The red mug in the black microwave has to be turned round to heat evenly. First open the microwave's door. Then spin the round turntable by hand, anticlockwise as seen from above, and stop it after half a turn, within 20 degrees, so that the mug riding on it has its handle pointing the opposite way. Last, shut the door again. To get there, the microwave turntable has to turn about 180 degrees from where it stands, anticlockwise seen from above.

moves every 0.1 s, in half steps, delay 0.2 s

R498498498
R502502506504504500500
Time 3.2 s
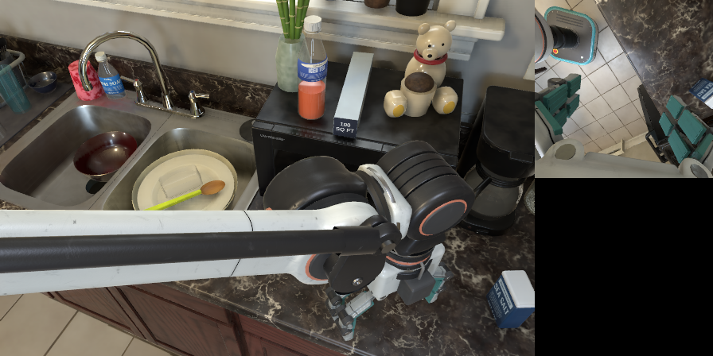C547 R526638314500600500592500538120e422531276

R508510518508510502500
R513520532512518504500
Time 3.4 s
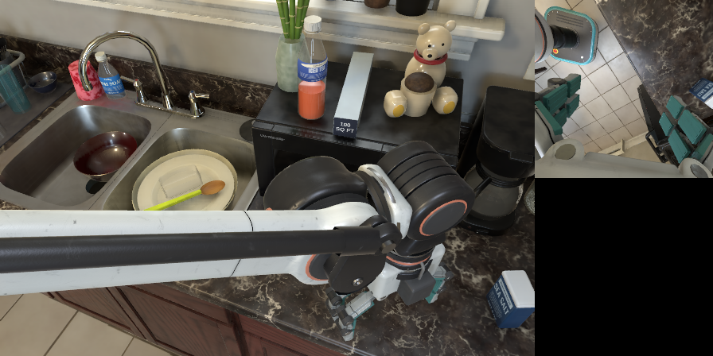C547 R526639315500600502593500536120e422531276

R519526544518524506500
R523530550522528506500
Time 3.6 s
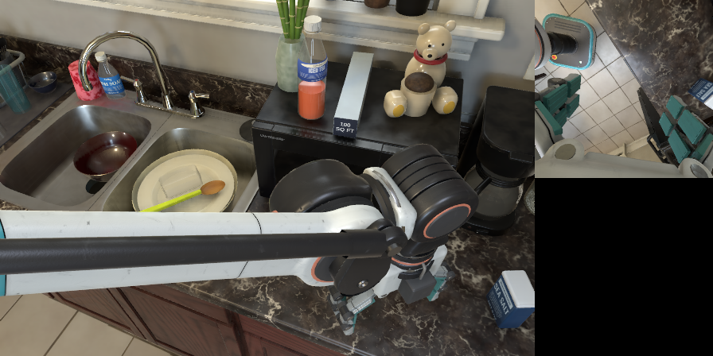C547 R528642320498600507596500528120e425532277

R525532553524530505500
R525532555524530503500
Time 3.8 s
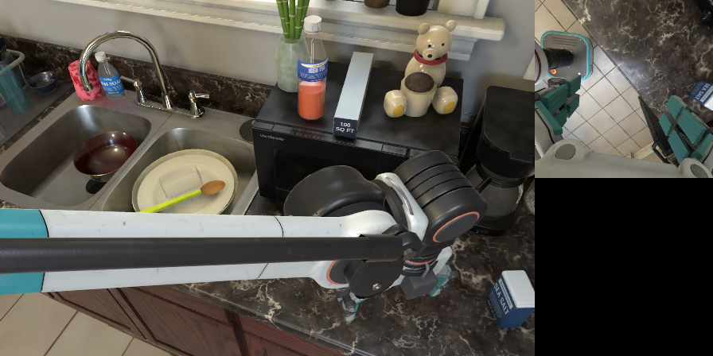C547 R530645324497599513598500520120e430533279

R525532555526530501500
R527532555526530501500
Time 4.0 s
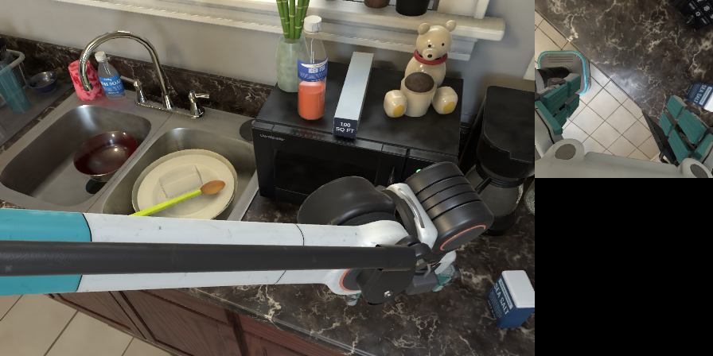C547 R534649330498598522600500509120e435535281

R527532555526530499500
R527532555524530497500
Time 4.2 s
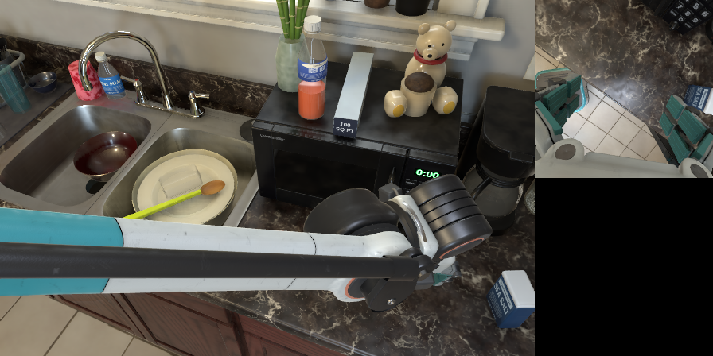C547 R538654338502594533600500494120e438537282

R527532553524530497500
R525532553524528495500
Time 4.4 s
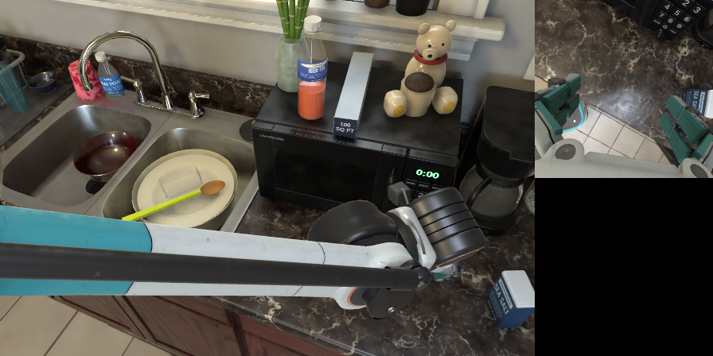C547 R540656343506592539599500486120e442538283

R523530548522526492500
R519522538518522494500
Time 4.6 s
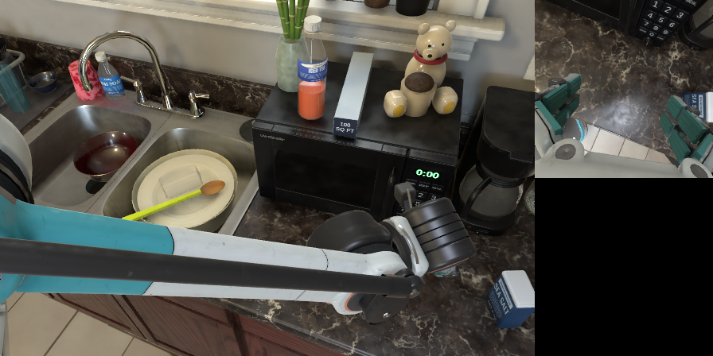C547 R543660349512588546597500475120e445540285

R513514526514516496500
R506506514508508496500
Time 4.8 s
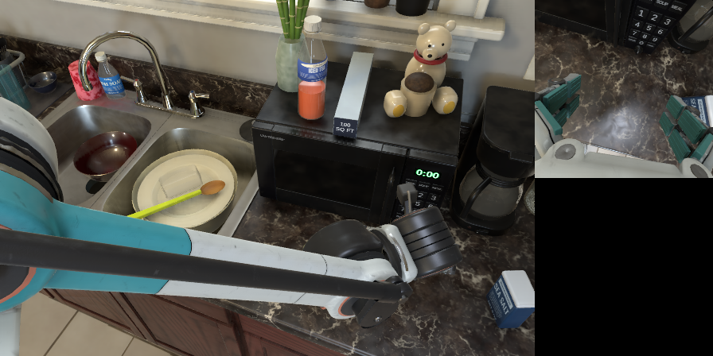C547 R546664354519584552594501465120e448542287

R502500504502504498500
hold
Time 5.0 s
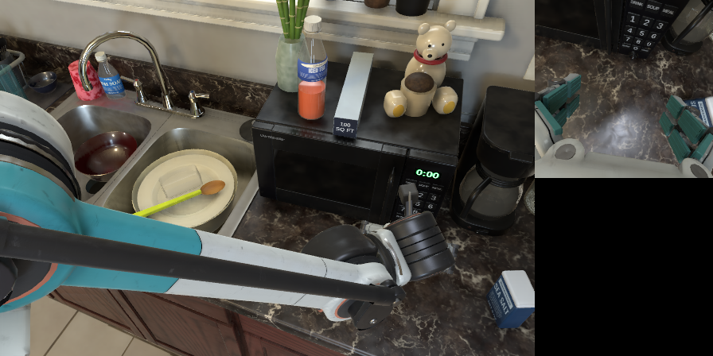C547 R547665355521582553593500463120e449542288

hold
hold
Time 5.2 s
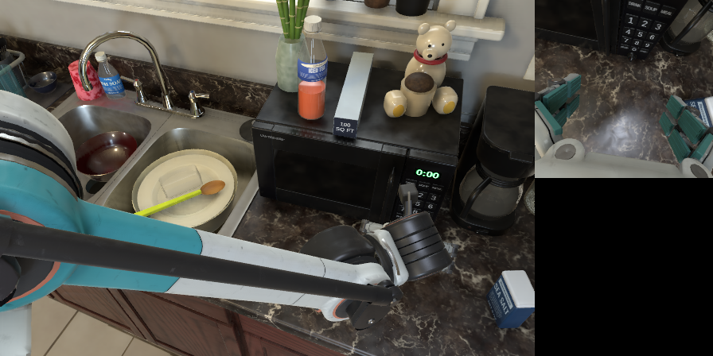C547 R547665355521582553593500462120e449542288

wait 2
R496496498
hold
R498496498
hold
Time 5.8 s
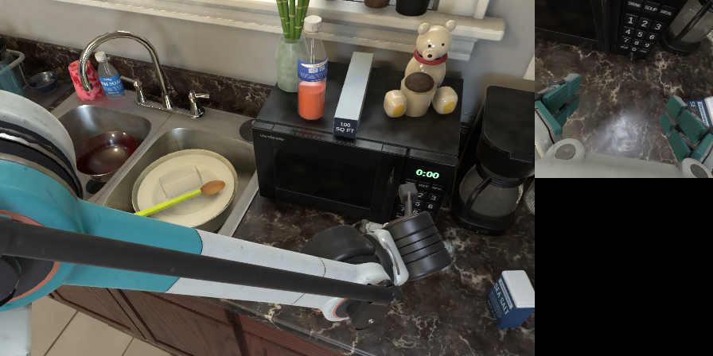C547 R547665355521582552593500462120e448542288

hold
R482486512504506498460
R465476529508514496460
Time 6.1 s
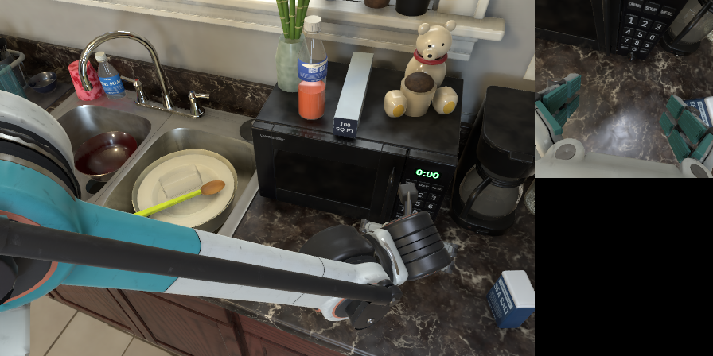C547 R547664355521582552593500462120e448542288

R451468549512520494460
R453468565514524492460
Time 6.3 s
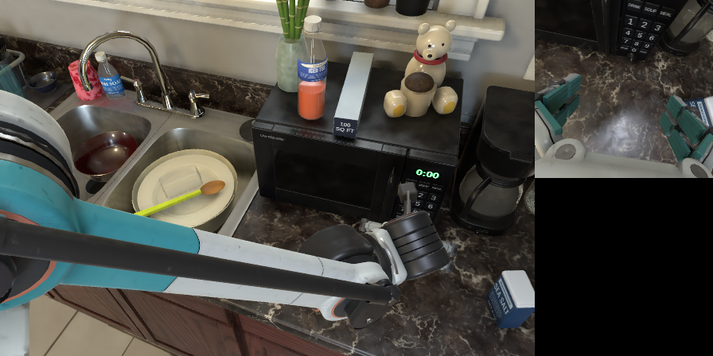C547 R545663357523581553591500460120e445540288

R470478571512520492460
R494490572510514494460
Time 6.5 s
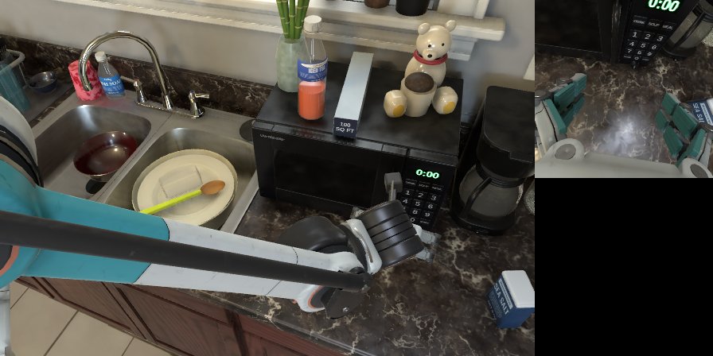C547 R539660363530578555588500452088e439538289

R517504564506508496472
R527512553
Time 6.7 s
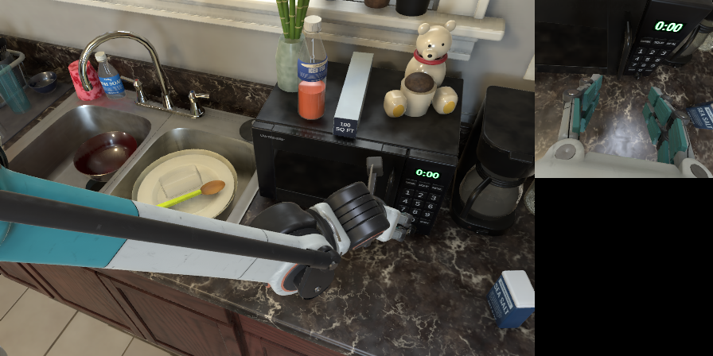C547 R537658372536575555584499446055e439539292

R523510536502500500500
R517506524
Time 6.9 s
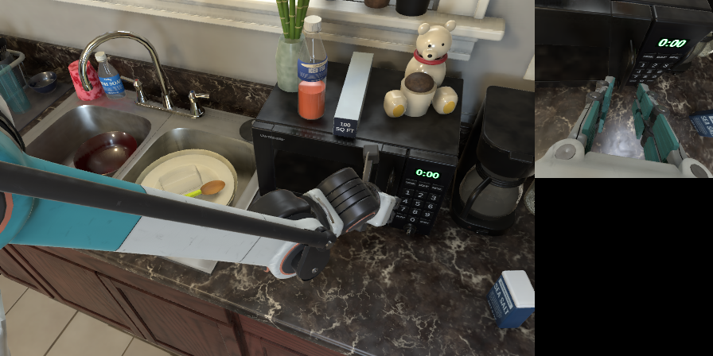C547 R540659379539574555583499443036e442541296

R508500510
hold
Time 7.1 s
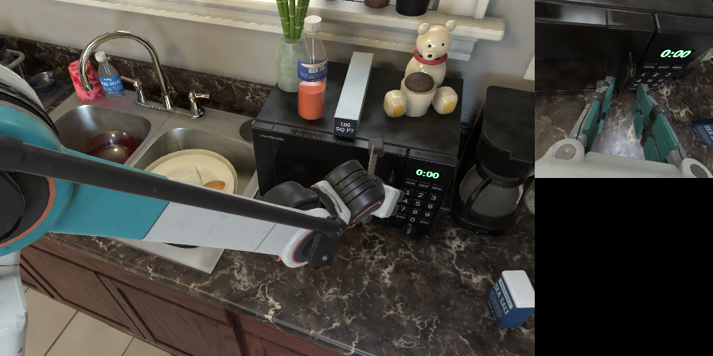C547 R542661383538574556582500443036e444543298

hold
hold
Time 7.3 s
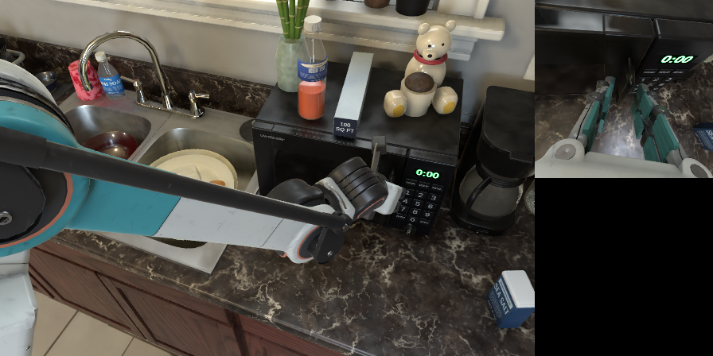C547 R543661384538574556583500444036e444543298

hold
hold
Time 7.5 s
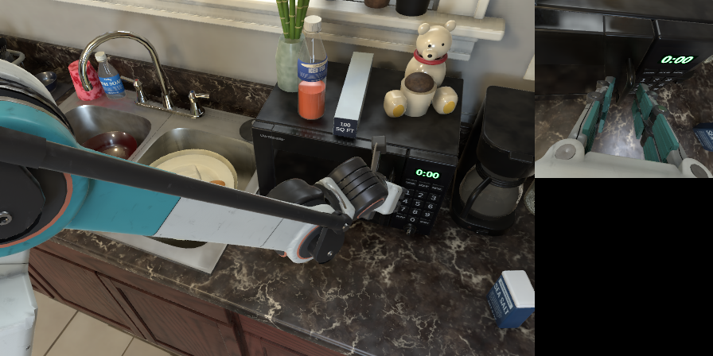C547 R543661384538573556583500444036e444543298

R500496496
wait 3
R500496496500500500464
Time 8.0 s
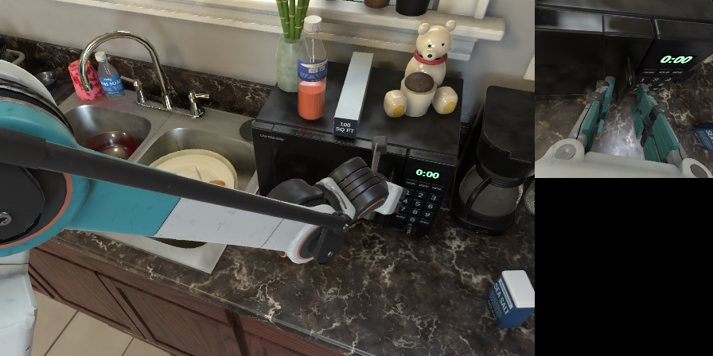C547 R543661384538573556583500444036e444543298

hold
hold
R498498498
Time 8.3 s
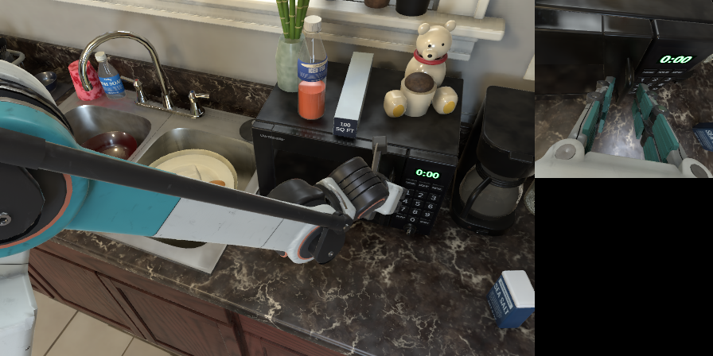C547 R543661384538574556583500444016e444543298

hold
hold
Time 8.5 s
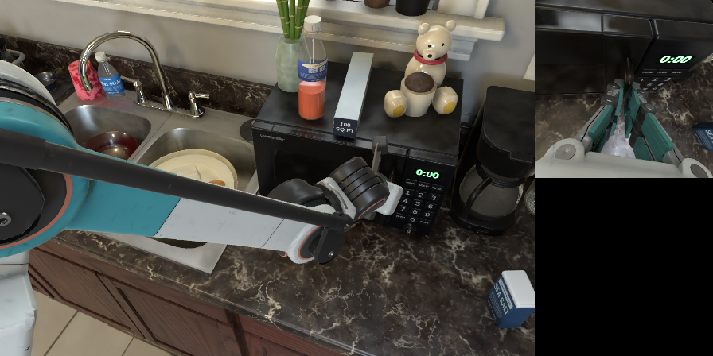C547 R543661384538574556583500444010e444543298

R494498492500502500500
R488498478500506500500
R477498462500510500500
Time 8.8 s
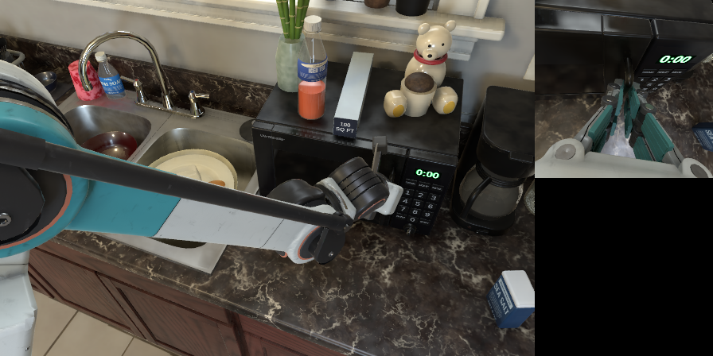C547 R543661383539573556582500442010e444543298

R465498445500514500500
R451498431500518500500
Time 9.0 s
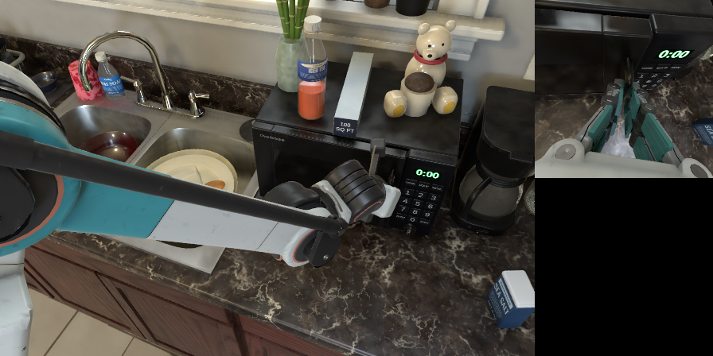C547 R541661380541573554580500440010e442541296

R440498423500520502500
R428498420500522502500
